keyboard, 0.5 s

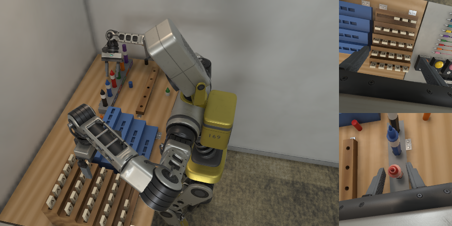R -317 1037 1218, -5 80 -60, -100 -1 8, 46. L -238 798 513, 0 100 0, -26 0 -97, 110. Base. Camera 1159, 0 74 67, 100 0 0

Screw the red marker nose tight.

R> i18 q41 j6
